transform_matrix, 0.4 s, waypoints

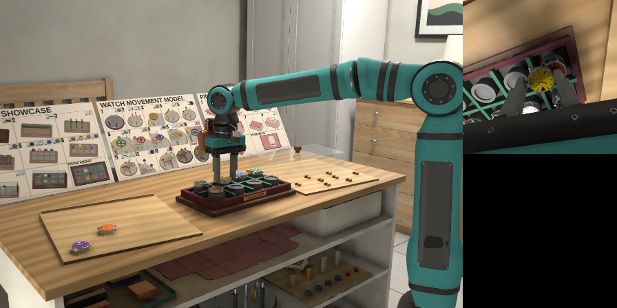R 628 -12 99, 0 1 -100, 53 85 1, 43. Base. Camera 47 1175 485, 42 -88 -23, -90 -43 1
matrix: -0.850 0.527 0.002 0.628 0.527 0.850 0.008 -0.012 0.002 0.008 -1.000 0.099; gripper: 0.043
base: 0.000 0.000 0.000

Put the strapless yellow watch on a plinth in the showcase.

matrix: -0.907 0.421 -0.002 0.616 0.421 0.907 -0.001 -0.065 0.001 -0.001 -1.000 0.082; gripper: 0.040
